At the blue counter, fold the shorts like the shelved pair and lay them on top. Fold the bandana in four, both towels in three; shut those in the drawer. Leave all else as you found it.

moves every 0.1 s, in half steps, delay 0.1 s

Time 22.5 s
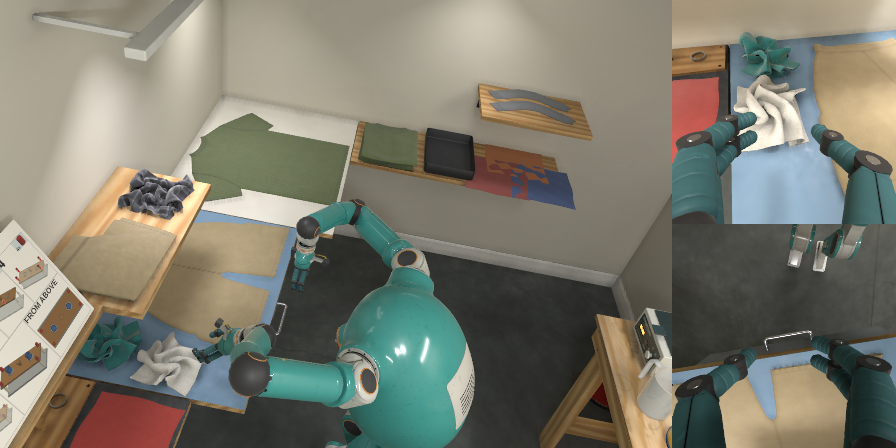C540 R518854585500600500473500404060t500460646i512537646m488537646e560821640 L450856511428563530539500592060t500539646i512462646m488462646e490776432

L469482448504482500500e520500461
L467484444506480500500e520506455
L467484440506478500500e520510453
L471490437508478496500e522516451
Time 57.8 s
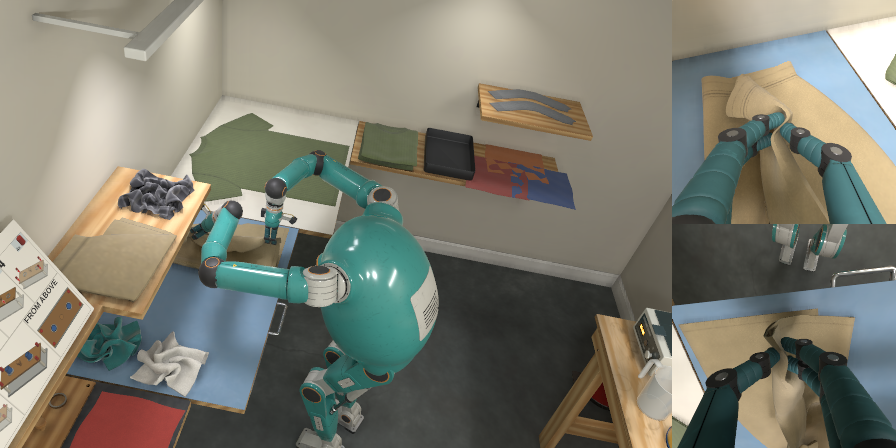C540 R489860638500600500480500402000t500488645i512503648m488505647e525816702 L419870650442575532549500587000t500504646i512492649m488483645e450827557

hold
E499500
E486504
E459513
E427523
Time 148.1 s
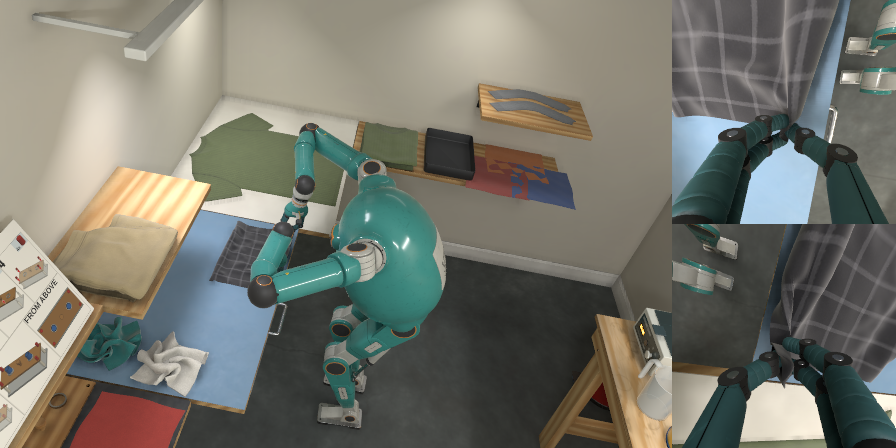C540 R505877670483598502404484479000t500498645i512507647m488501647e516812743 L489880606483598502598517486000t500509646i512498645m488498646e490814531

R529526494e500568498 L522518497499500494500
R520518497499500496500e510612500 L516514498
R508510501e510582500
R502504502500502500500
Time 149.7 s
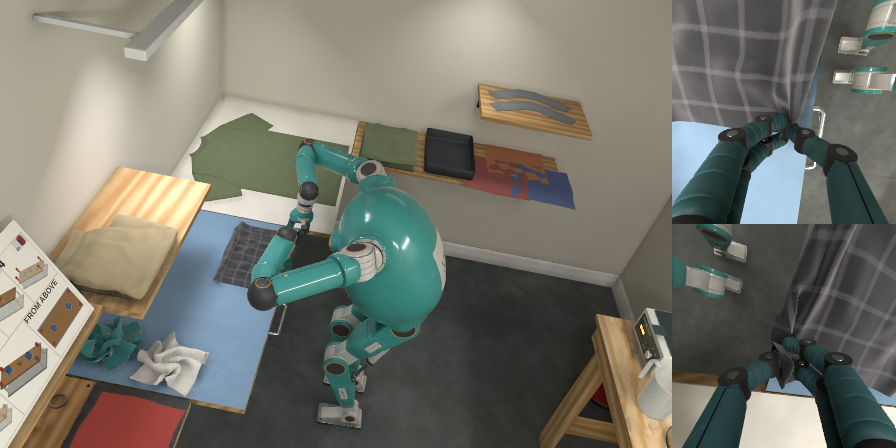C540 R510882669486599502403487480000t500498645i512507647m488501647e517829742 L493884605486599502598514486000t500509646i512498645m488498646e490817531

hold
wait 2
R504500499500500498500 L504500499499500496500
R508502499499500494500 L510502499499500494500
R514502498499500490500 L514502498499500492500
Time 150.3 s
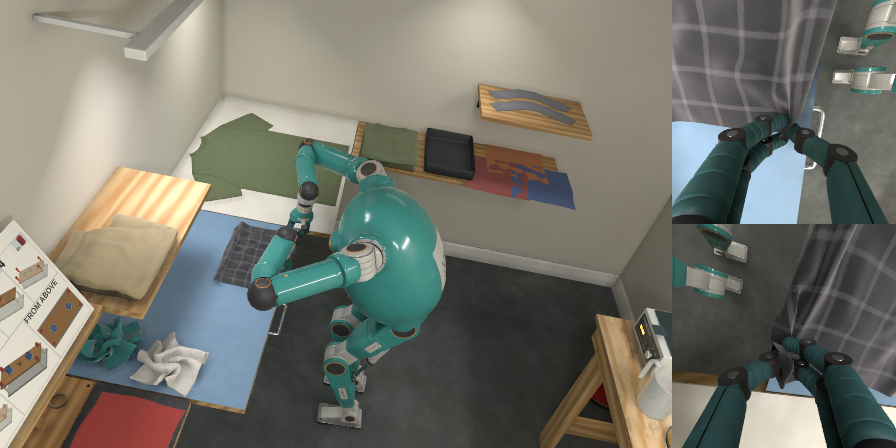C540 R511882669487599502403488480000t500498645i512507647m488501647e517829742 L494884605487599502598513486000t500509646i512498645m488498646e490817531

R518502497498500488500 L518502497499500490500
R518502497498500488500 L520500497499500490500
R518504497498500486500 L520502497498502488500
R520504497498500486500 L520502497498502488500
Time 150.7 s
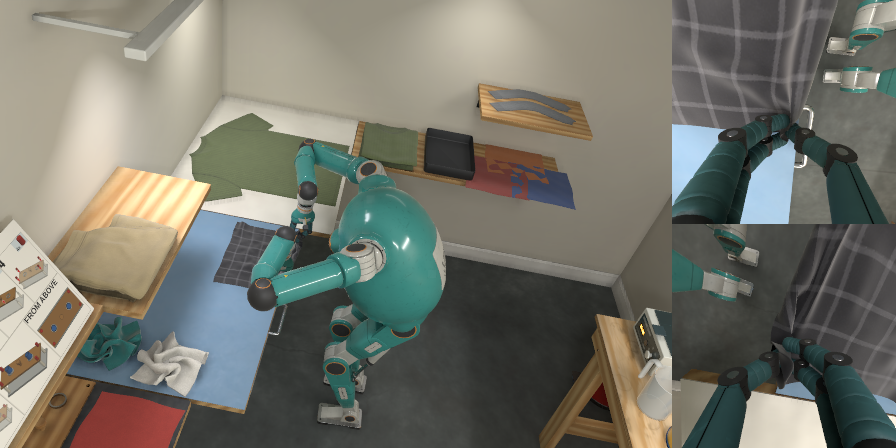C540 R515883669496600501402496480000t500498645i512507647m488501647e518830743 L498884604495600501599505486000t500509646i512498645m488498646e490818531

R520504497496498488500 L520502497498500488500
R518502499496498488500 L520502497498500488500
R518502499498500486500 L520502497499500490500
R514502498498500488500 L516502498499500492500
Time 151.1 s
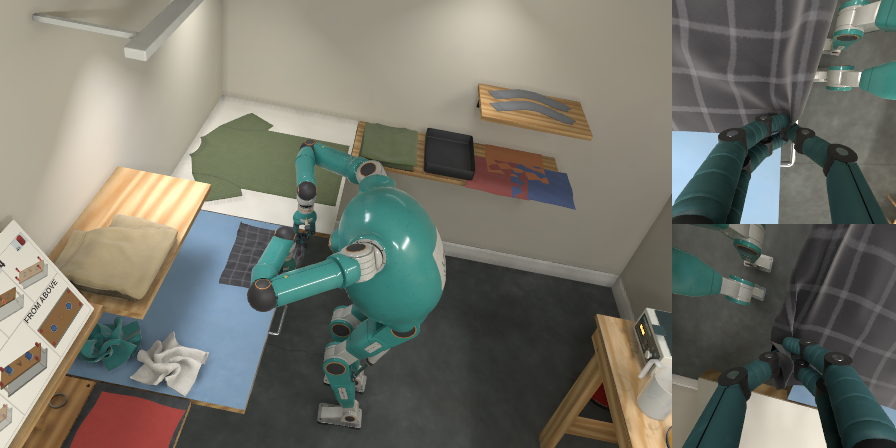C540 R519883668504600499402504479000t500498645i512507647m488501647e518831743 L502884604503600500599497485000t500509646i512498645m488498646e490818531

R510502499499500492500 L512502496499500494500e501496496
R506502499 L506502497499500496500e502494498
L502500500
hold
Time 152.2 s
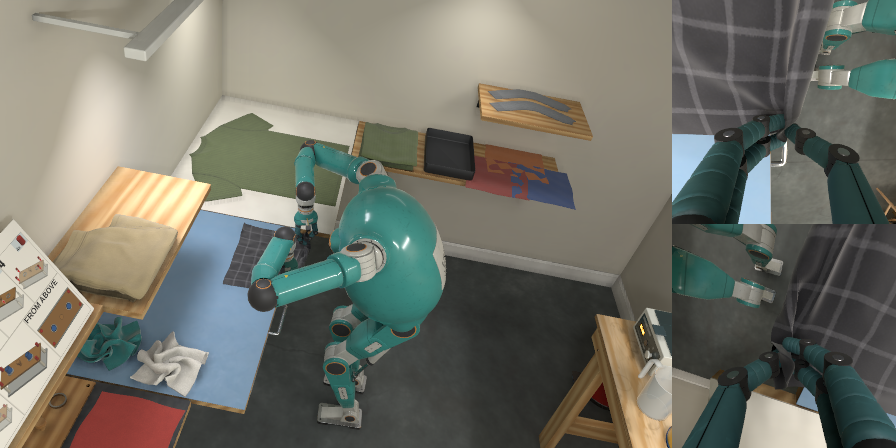C540 R521884668510599498403510479000t500498645i512507647m488501647e519832743 L505884603507600499599493485000t500510644i512494644m488495645e490818531

L500498498t500509501i500491501m500490501
Lt500503500i500497500
L498498500
L498496498t500499500m500501500
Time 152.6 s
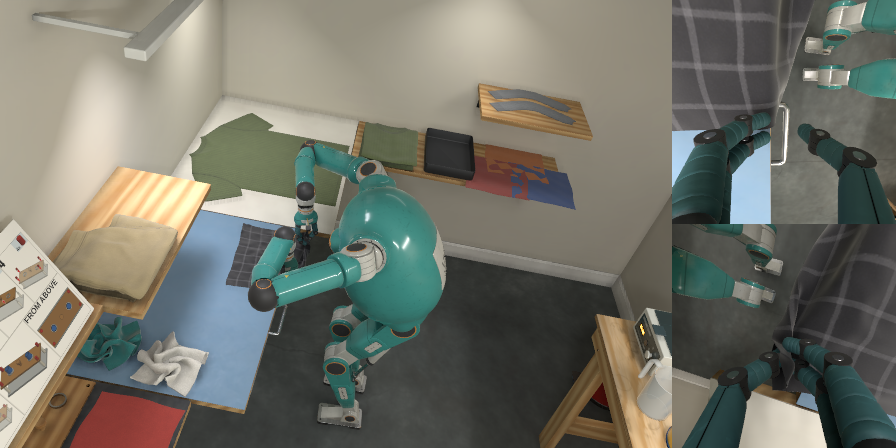C540 R521884668510599498403510479000t500498645i512507647m488501647e519832743 L505884603507600499599493485030t500524645i512477647m488477647e490817530

hold
L500498498
L500498500500498500500
L500496500
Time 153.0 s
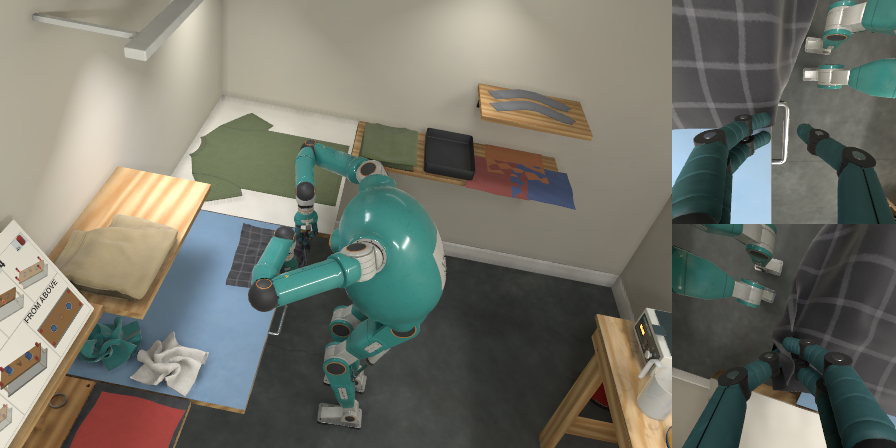C540 R521884668510599498403510479000t500498645i512507647m488501647e519832743 L505883602507600499599493485028t500523645i512477647m488478647e491817530

hold
hold
hold
L498486498500498502500
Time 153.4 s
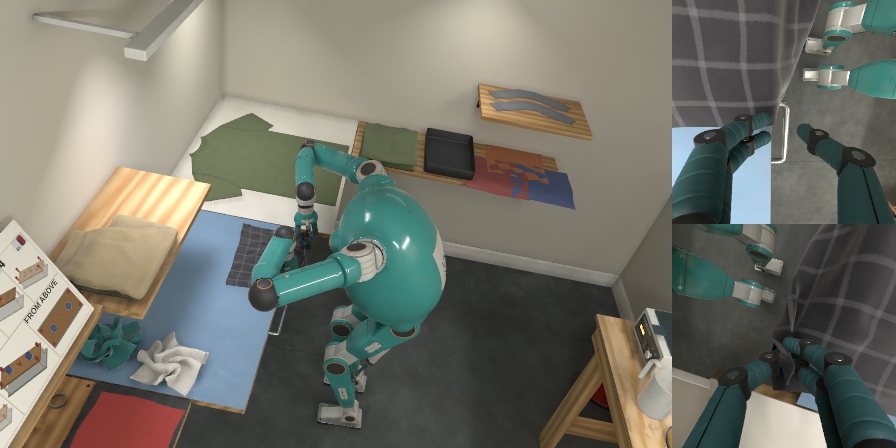C540 R521884668510599498403510479000t500498645i512507647m488501647e519832743 L505883602507600499599493486028t500523645i512477647m488478647e491817530

L493470497501494504500
L486458498501488506500
L474456500499484506500
L458468506499478504500
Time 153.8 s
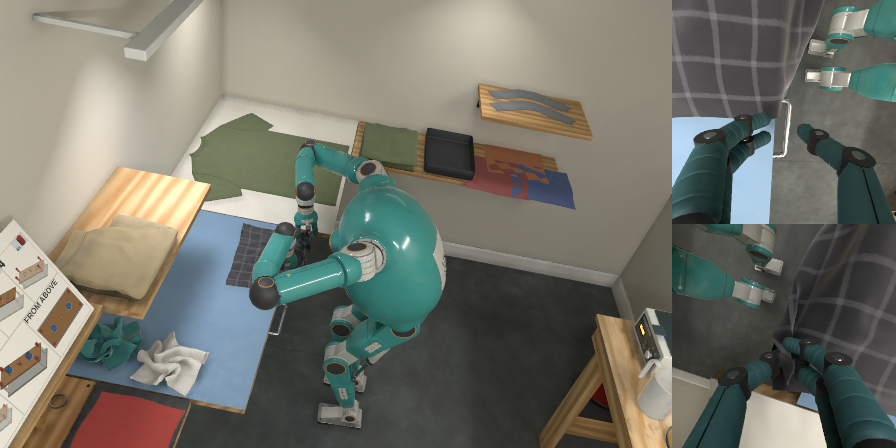C540 R521884668510599498403510479000t500498645i512507647m488501647e519832743 L502876602504600500600496493028t500523645i512477647m488478647e491811529

L445486512500472502500
L438498516500472502500
L436500518500474502500e490498516
L436502518501474504500
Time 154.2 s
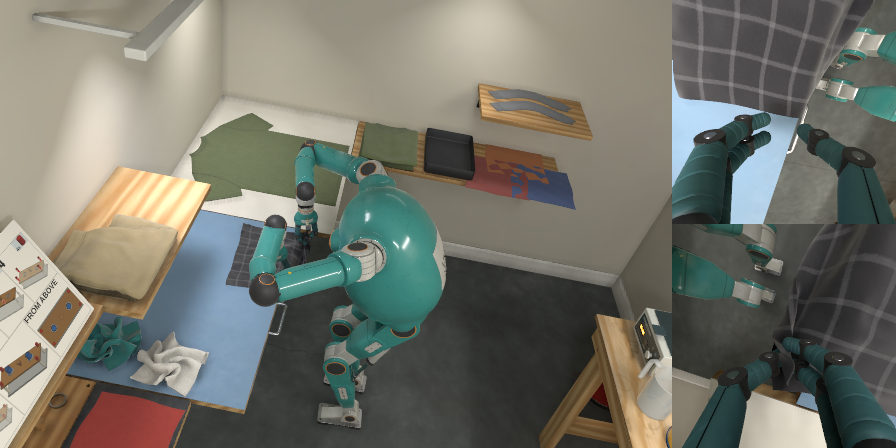C540 R521884668510599498403510479000t500498645i512507647m488501647e519832743 L490873605502600500599498512028t500523645i512477647m488478647e490811531

L438502518501472504500
L438506518500472502500
L436512518500472502500
L440520517500472502500
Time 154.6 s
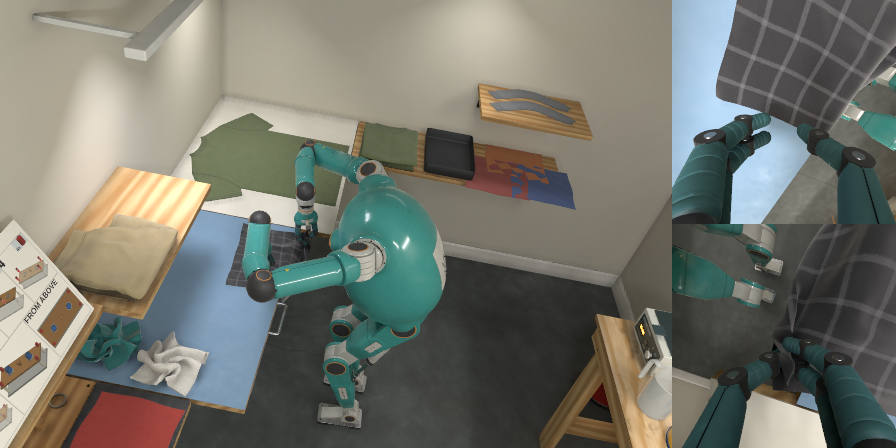C540 R521884668510599498403510479000t500498645i512507647m488501647e519832743 L478873608501600501595499530028t500523645i512477647m488478647e488812534

L442524517500474502500
L442528517500474502500
L446530516500474500500
L456524515500478500500
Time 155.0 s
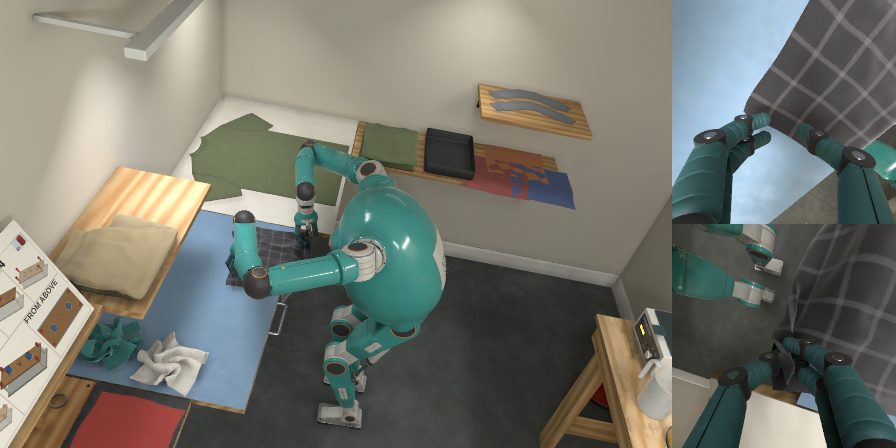C540 R521884668510599498403510479000t500498645i512507647m488501647e519832743 L464879611500600501587500549028t500523645i512477647m488478647e485815540

L469516511500484502500
L484508504500492502500
hold
hold
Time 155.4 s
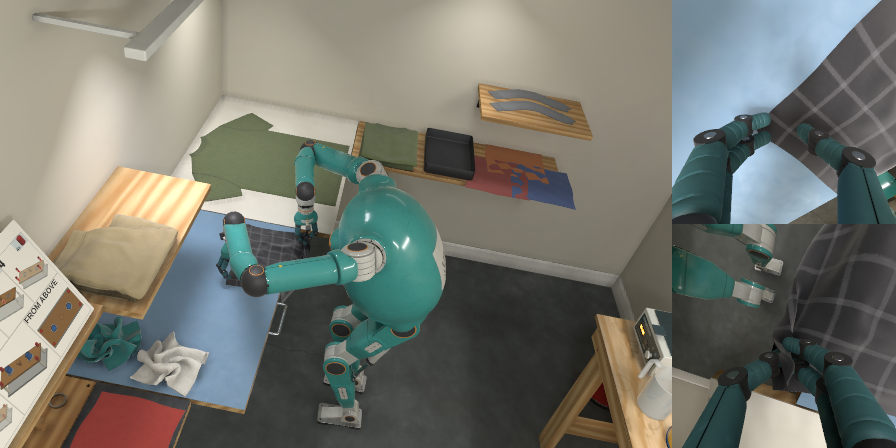C540 R521884668510599498403510479000t500498645i512507647m488501647e519832743 L457883614500600500580500560028t500523645i512477647m488478647e484818544

hold
L504504497
L507510495
L509512493
L509512493
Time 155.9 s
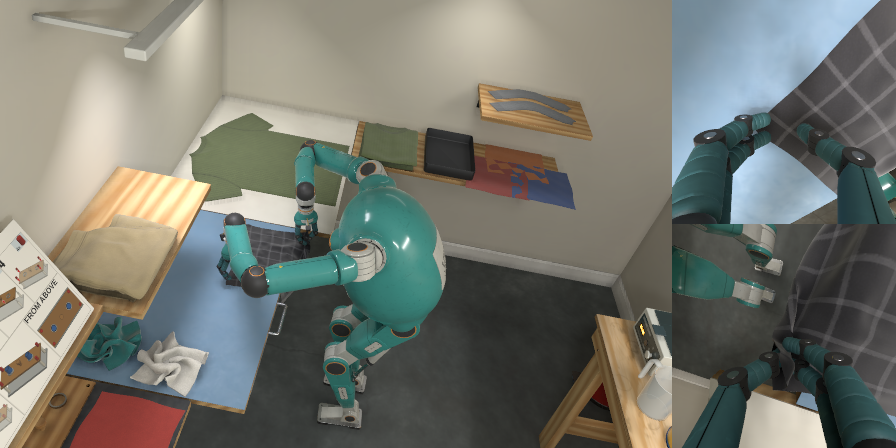C540 R521884668510599498403510479000t500498645i512507647m488501647e519832743 L458884613500600500580500560028t500523645i512477647m488478647e484819543

L509512493
L509512493
L507508495e500494498
Le500492498
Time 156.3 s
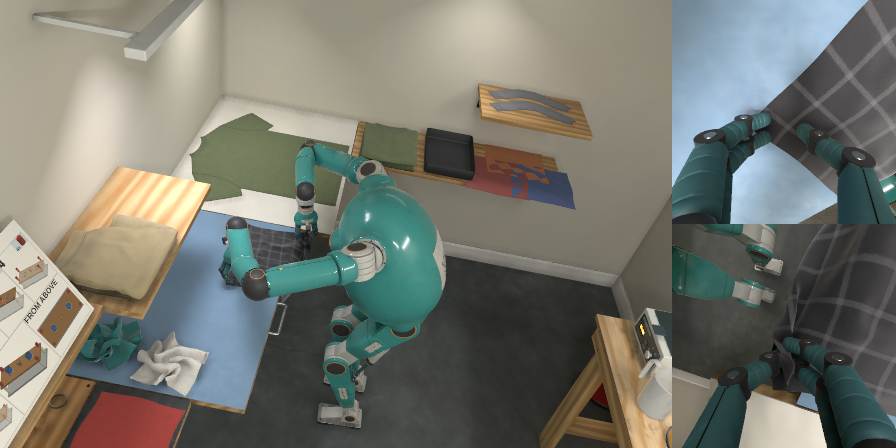C540 R521884668510599498403510479000t500498645i512507647m488501647e519832743 L460886611500600500580500560028t500523645i512477647m488478647e485820542

hold
L500498500498500500500
hold
hold
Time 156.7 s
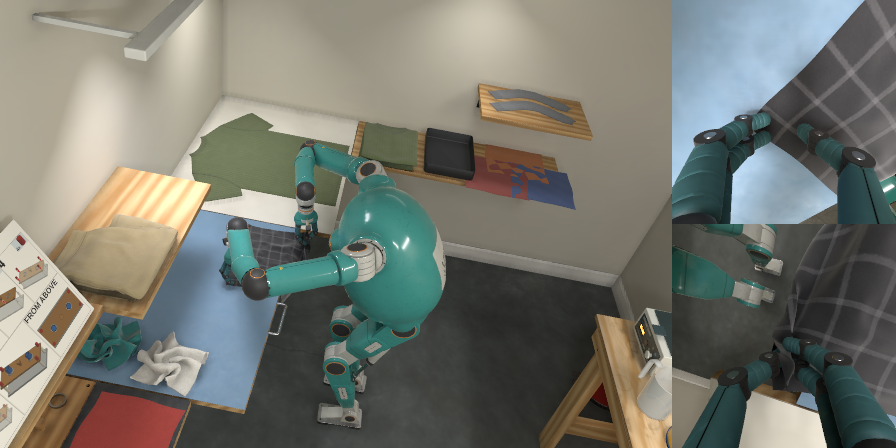C540 R521884668510599498403510479000t500498645i512507647m488501647e519832743 L460886611500600500580500560028t500523645i512477647m488478647e484819542

hold
L500502500
L500506500
L500506500
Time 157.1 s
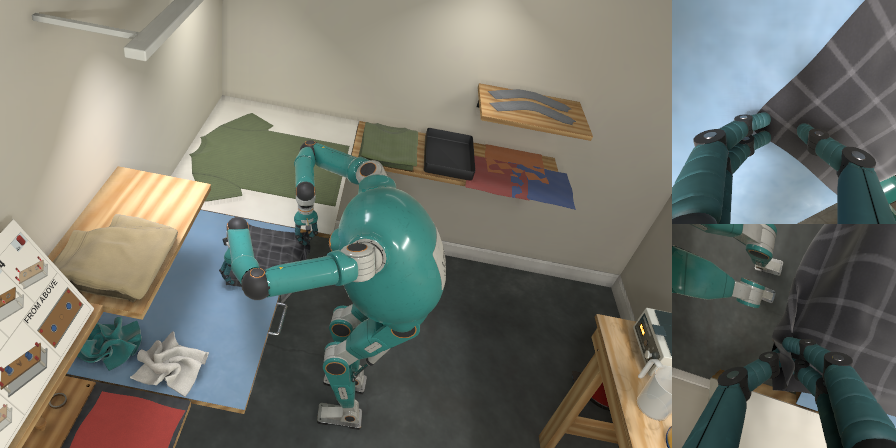C540 R521884668510599498403510479000t500498645i512507647m488501647e519832743 L460886611500600500580501560028t500523645i512477647m488478647e484819542

L500506500
L500506500
L500508500
hold
L500506500i500501500m500499500
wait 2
Lt500496500i500505500m500504500
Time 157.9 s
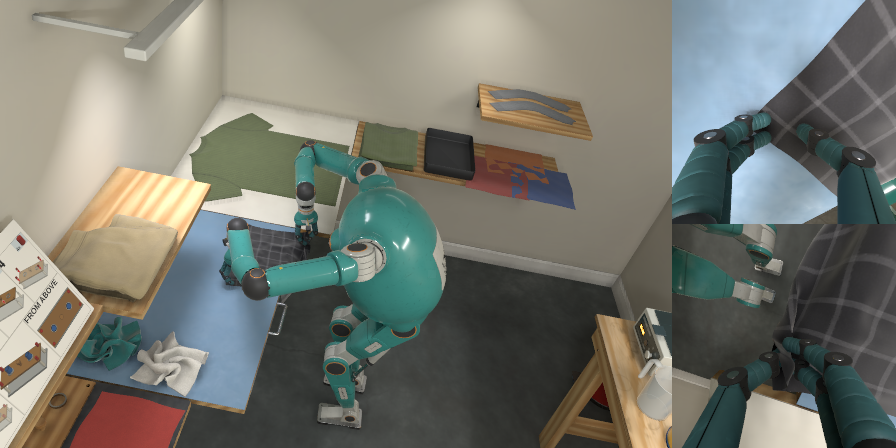C540 R521884668510599498403510479000t500498645i512507647m488501647e519832743 L460887611499600500580501560028t500523645i512478646m488478646e484819542

hold
Lt500496500
Lt500496500i500504500m500504500
Lt500496500i500504500m500504500
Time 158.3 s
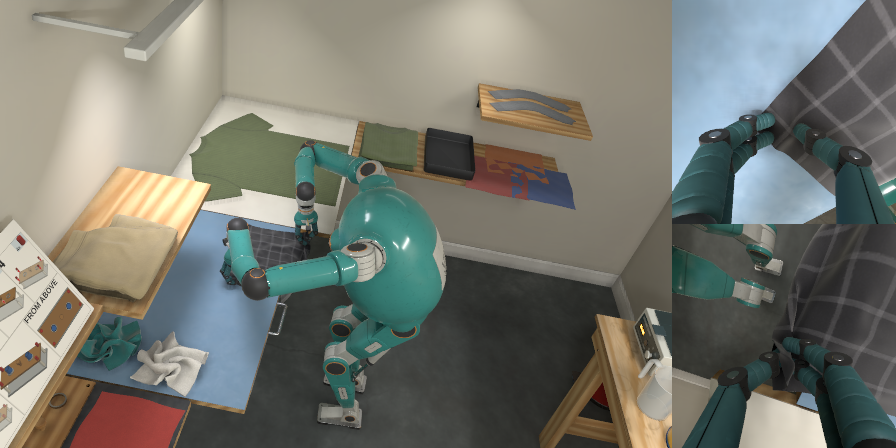C540 R521884668510599498403510479000t500498645i512507647m488501647e519832743 L460887611499600500580501560020t500519645i512482646m488482646e484819542

Lt500496500i500504500
Lt500496500i500504500m500504500
Lt500496501i500504501m500504501
Lt500496501i500504501
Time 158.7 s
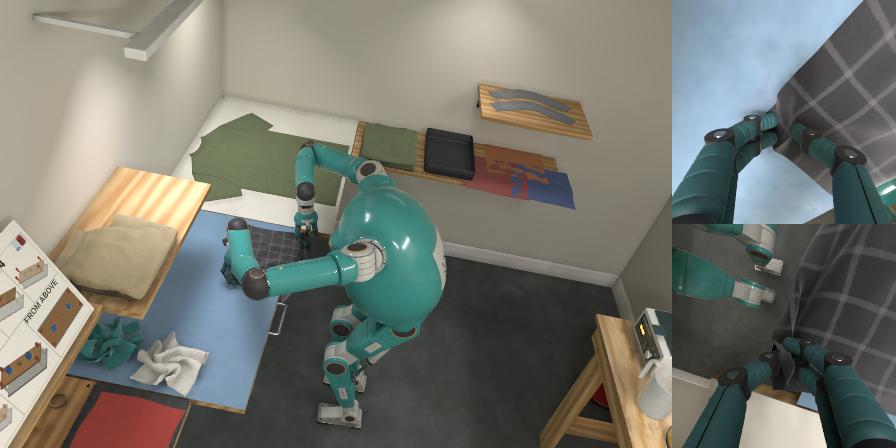C540 R521884668510599498403510479000t500498645i512507647m488501647e519832743 L460887612499600500580501560011t500514645i512487646m488486646e484819542

Lt500496500i500504500m500504500
Lt500495500i500506500m500505500
Lt500495500i500506500m500505500
Lt500495500i500505500m500505500
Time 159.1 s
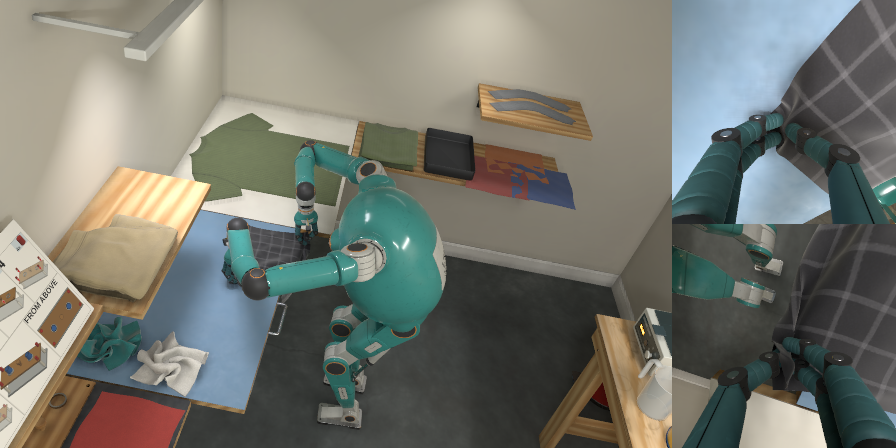C540 R521884668510599498403510479000t500498645i512507647m488501647e519832743 L460887612499600500580501560001t500509645i512492647m488491647e484819542

Lt500495500i500506500m500505500
L500506498t500500499i500507499m500506499
Li500502499m500507499
Lt500494498i500505498m500504498
L502504498t500484493i500511495m500509495
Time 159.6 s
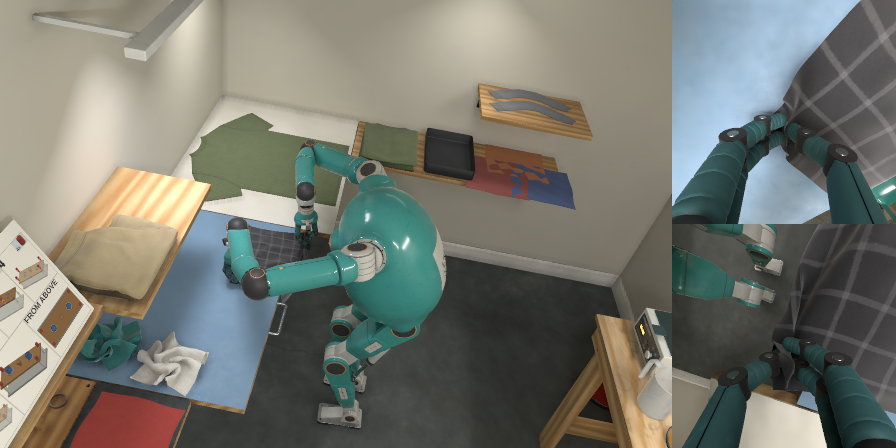C540 R521884668510599498403510479000t500498645i512507647m488501647e519832743 L460887611499600500580501560000t500511646i512495648m488495647e484819542

Lt500476488i500517491m500515492
L500506498t500474485i500520489m500518490
hold
Li500519490
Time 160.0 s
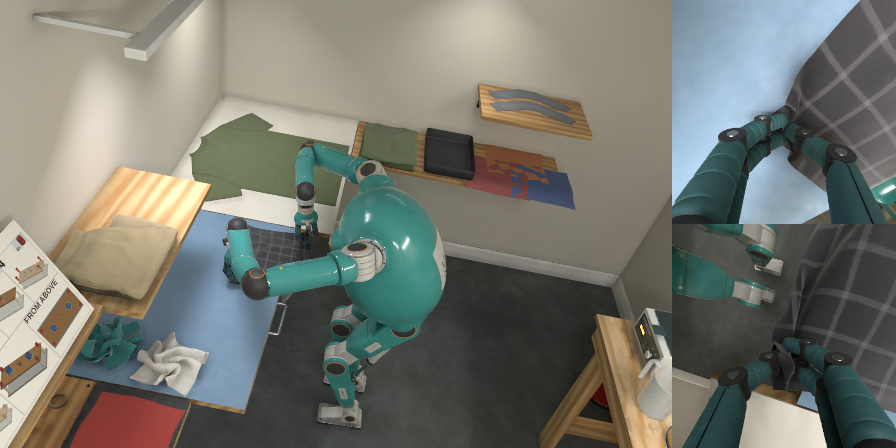C540 R521884668510599498403510479000t500498645i512507647m488501647e519832743 L460887611499600500580501560000t500509646i512496647m488496646e484819542

hold
L500506498
hold
hold
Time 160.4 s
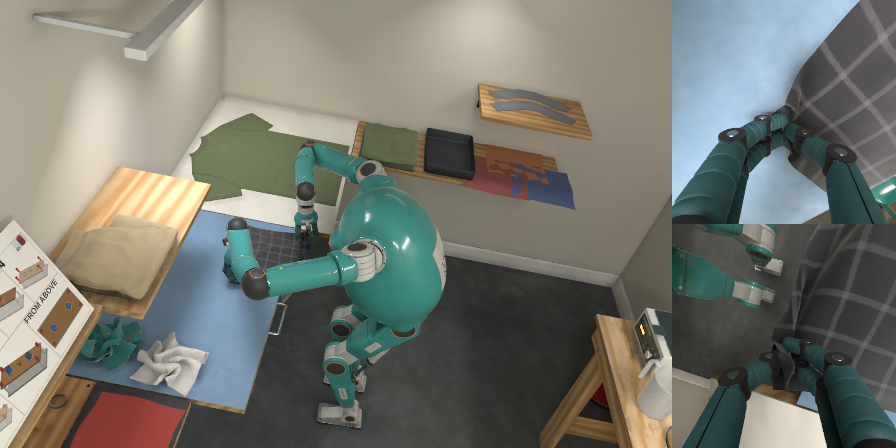C540 R521884668510599498403510479000t500498645i512507647m488501647e519832743 L460887611500600500580500560000t500509646i512496647m488497646e484819542

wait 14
Rt500519488i500484491m500486491
R500498502t500504495i500496496m500500497
R498496502t500484500i500512499m500519501
Rt500477501i500518500m500525501
R498498500t500474502i500519501m500524500
R498498502t500485501i500512501m500513499
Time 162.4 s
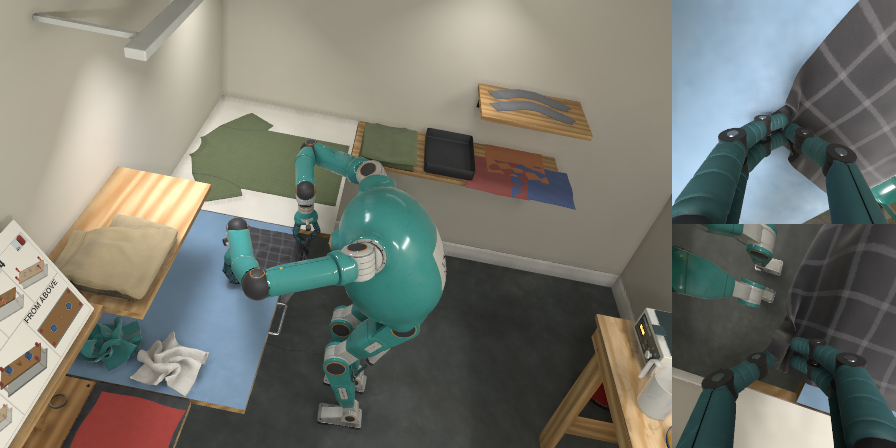C540 R521883668510599498403510479027t500478645i512522646m488522647e519831744 L460887611500600500580500560000t500509646i512496647m488497646e484819542

R498498502t500495500i500504500m500504499
hold
R500498500t500501500
R498496502
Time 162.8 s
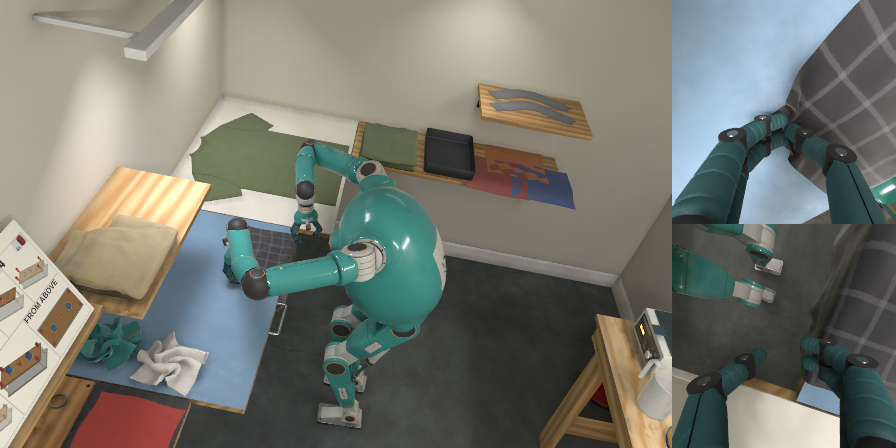C540 R521883669510599498403510479037t500472645i512526646m488527646e519831744 L460887611500600500580500560000t500509646i512496647m488497646e484819542

hold
R498498502502500500500
hold
R500498500
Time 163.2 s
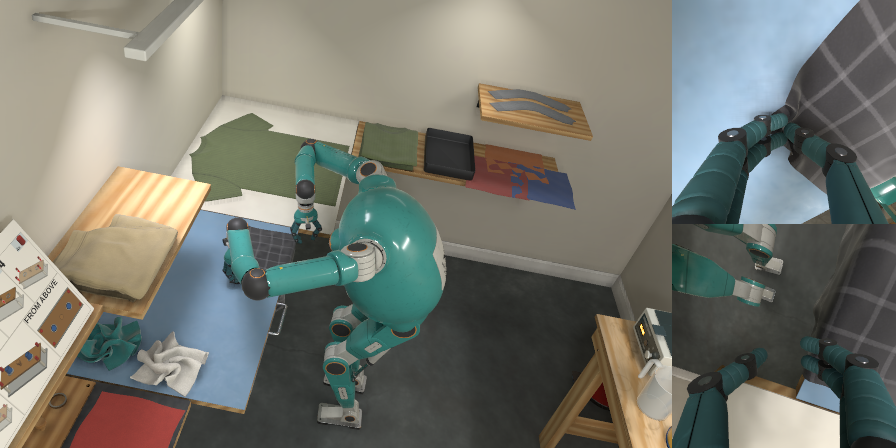C540 R521882669510599499403510479036t500473645i512526646m488526646e519831744 L460887611500600500580500560000t500509646i512496647m488497646e484819542

hold
hold
hold
R496488503498492502500
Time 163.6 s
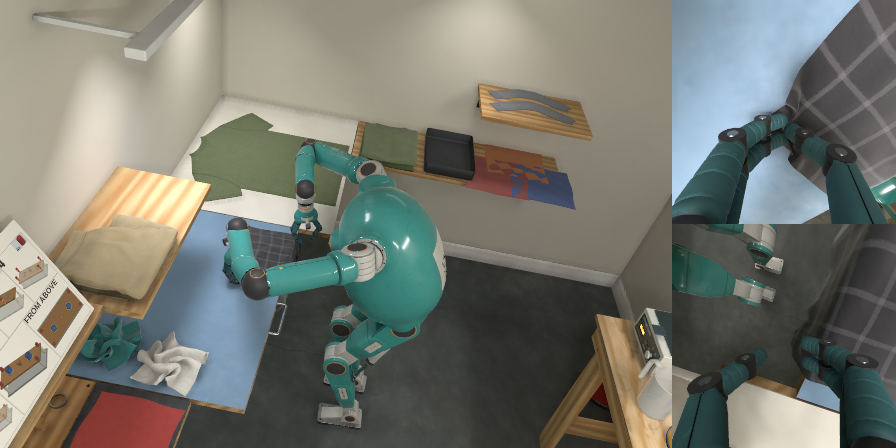C540 R521882669510599499403510479036t500473645i512526646m488526646e519830744 L460887611500600500580500560000t500509646i512496647m488497646e484819542

R492474503499484504500
R489460506499476504500
R485452506499470504500
R475458508499466506500
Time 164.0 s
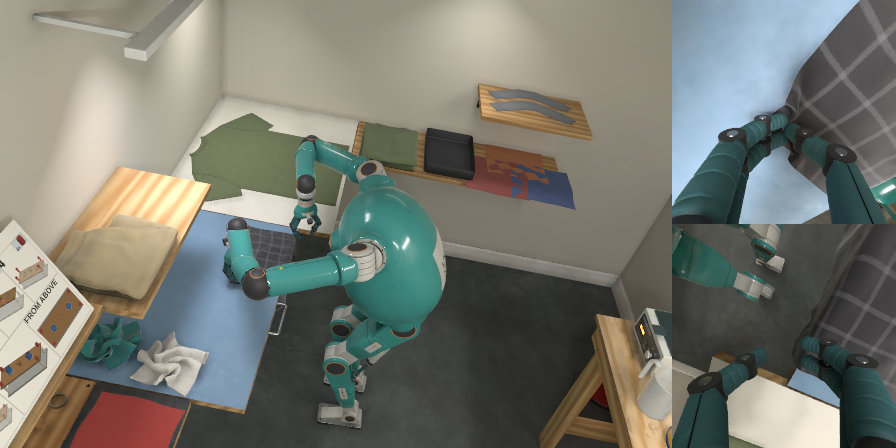C540 R519875670508600499406507466036t500473645i512526646m488526646e518827744 L460887611500600500580500560000t500509646i512496647m488497646e484819542

R467472509499466504500
R467486509498466502500
R469494507498466502500
R467498507498466502500
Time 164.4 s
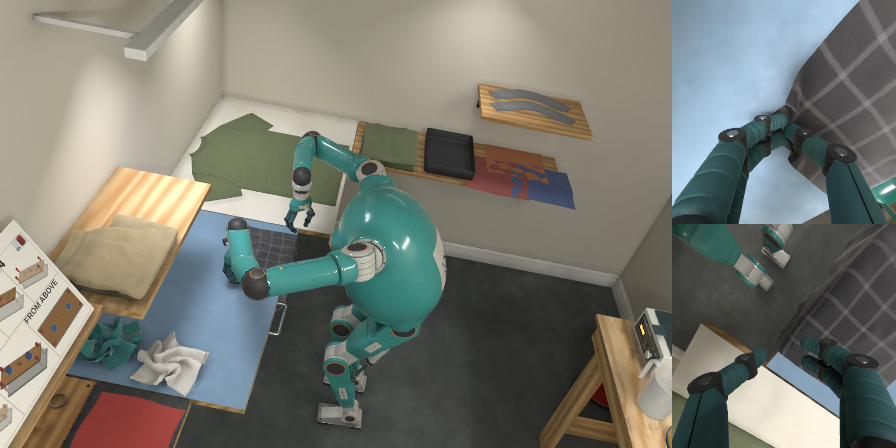C540 R513870672505600499418503443036t500473645i512526646m488526646e519822745 L460887611500600500580500560000t500509646i512496647m488497646e484819542

R463500508500464502500
R463500508500464502500
R461500508498466502500
R461500510498466502500
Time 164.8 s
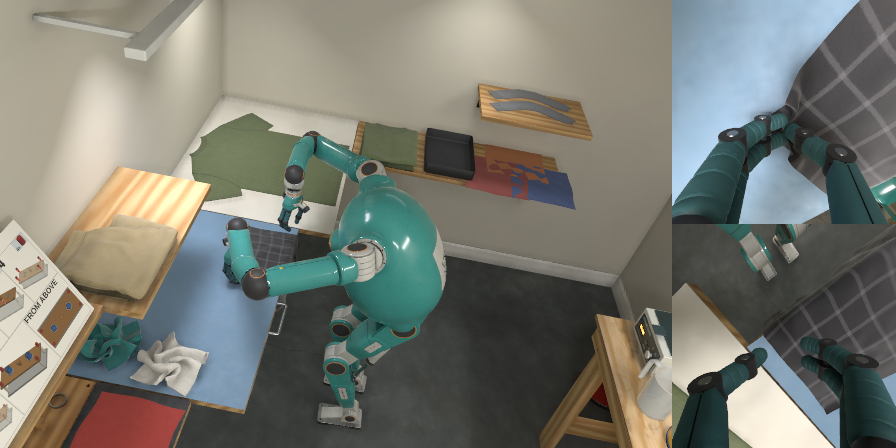C540 R505869674503600500436502423036t500473645i512526646m488526646e519822745 L460887611500600500580500560000t500509646i512496647m488497646e484819542

R461502510500464502500
R461502508501464504500
R461500508499464504500
R463502508498466502500
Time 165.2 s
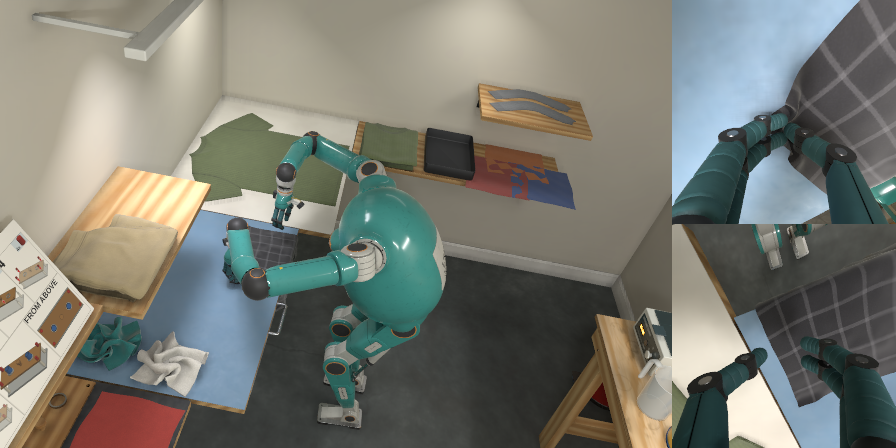C540 R496869676501600500459501409036t500473645i512526646m488526646e519822745 L460887611500600500580500560000t500509646i512496647m488497646e484819542

R463504508500466502500
R463506508500464502500
R463506508498464502500
R463508508498466500500
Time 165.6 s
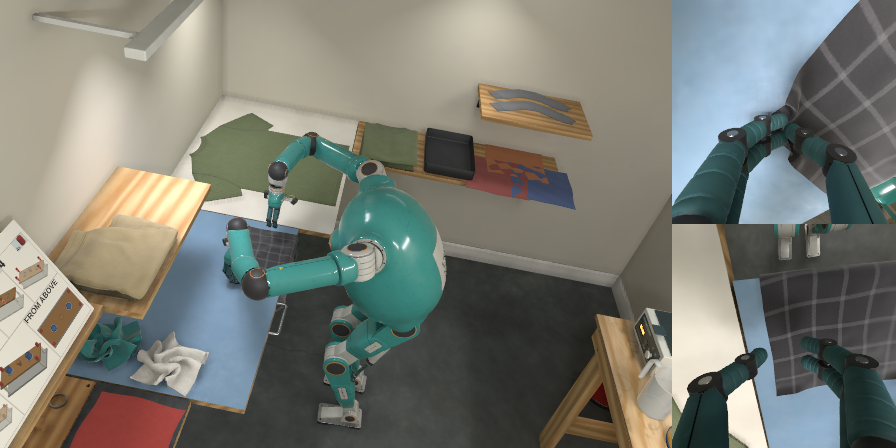C540 R488870677500600500485500401036t500473645i512526646m488526646e518823745 L460887611500600500580500560000t500509646i512496647m488497646e484819542

R461512508500466500500
R461514508500464502500
R463514508500464502500
R464516505500466500500
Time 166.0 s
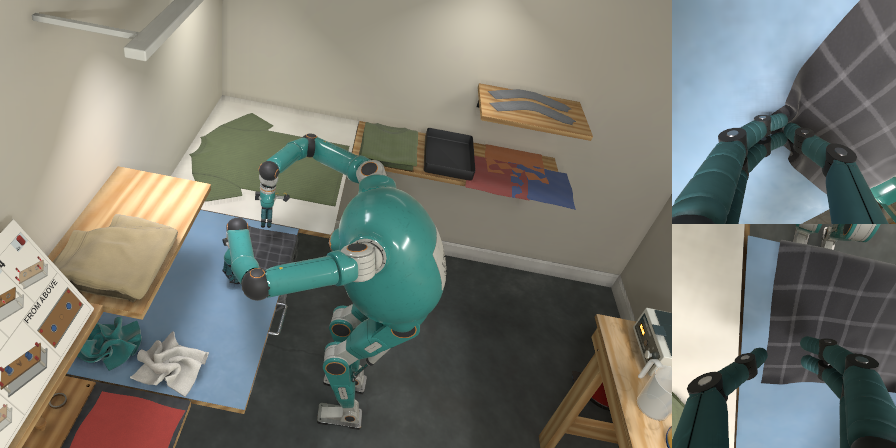C540 R480873679500600500512500401036t500473645i512526646m488526646e517824743 L460887611500600500580500560000t500509646i512496647m488497646e484819542

R462516506500466500500
R463516508500464500500e493498491
R463516508500464502500
R463514508500464502500
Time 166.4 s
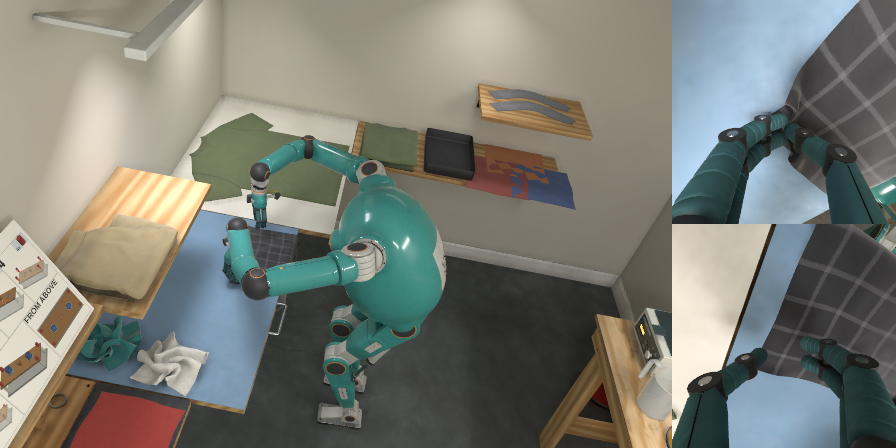C540 R471876681500600500541500409036t500473645i512526646m488526646e515825740 L460887611500600500580500560000t500509646i512496647m488497646e484819542

R464516505500466500500
R472512504500472500500
R480510503500480502500
R488504502
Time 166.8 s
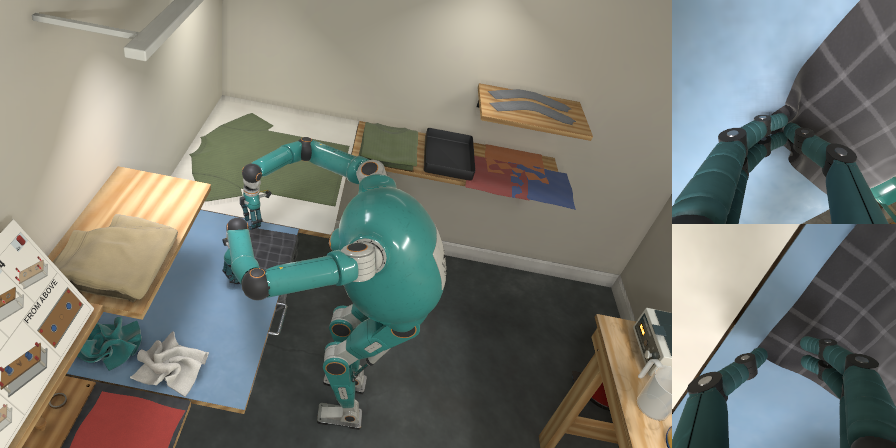C540 R465879682500600500558500418036t500473645i512526646m488526646e513826738 L460887611500600500580500560000t500509646i512496647m488497646e484819542

R496502501500498500500
hold
hold
R500506500
R500512498
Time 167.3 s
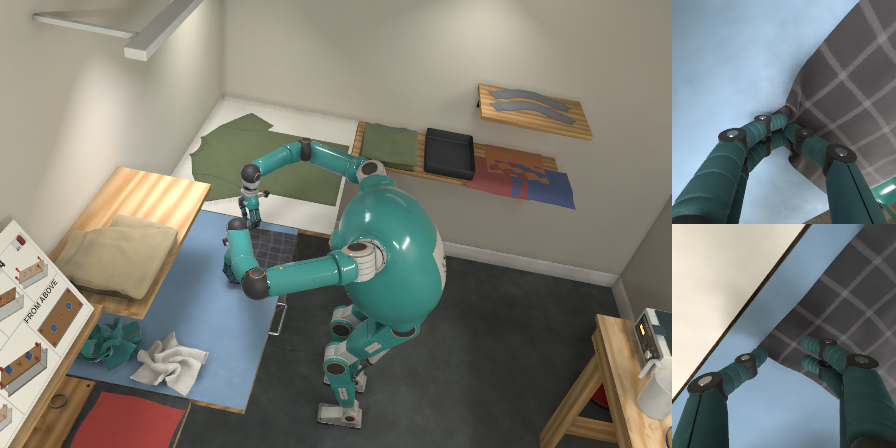C540 R464879682500600500560500420036t500473645i512526646m488526646e513826738 L460887611500600500580500560000t500509646i512496647m488497646e484819542

R502516498
R502516498
R501516496
R501516496
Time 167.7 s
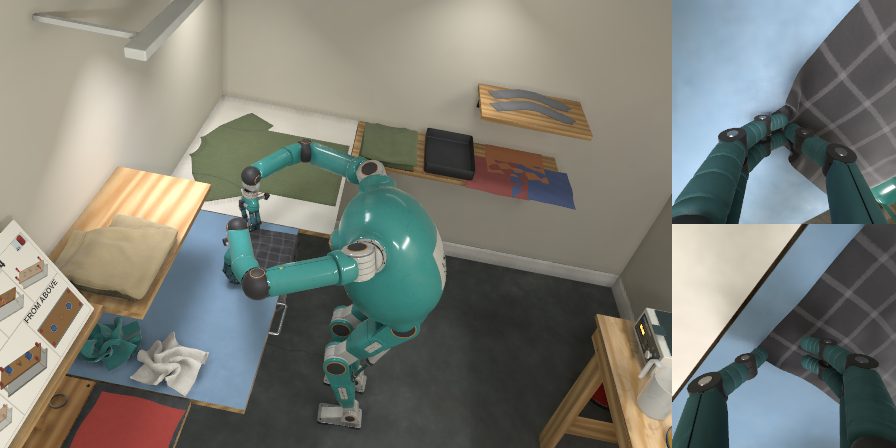C540 R464882682500600500560500420036t500473645i512526646m488526646e513828738 L460887611500600500580500560000t500509646i512496647m488497646e484819542

R500516498
R500514498
R500508498
hold
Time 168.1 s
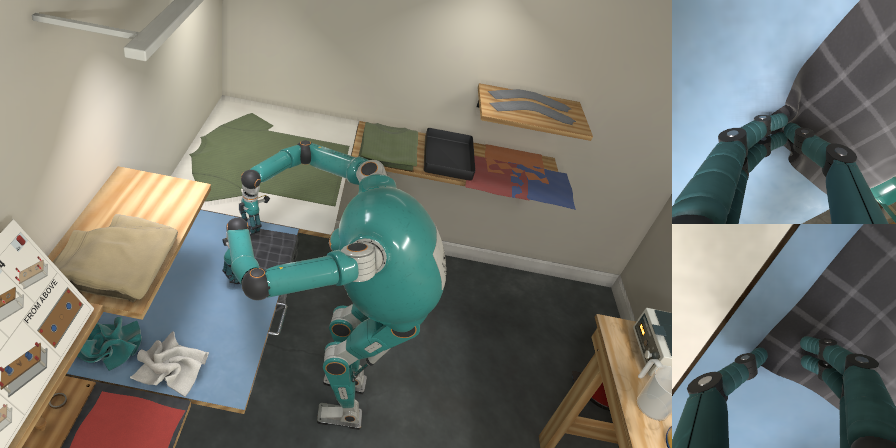C540 R464886681500600500560500420036t500473645i512526646m488526646e513829737 L460887611500600500580500560000t500509646i512496647m488497646e484819542

R500500500
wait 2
R498502500
R498506500
R500506500
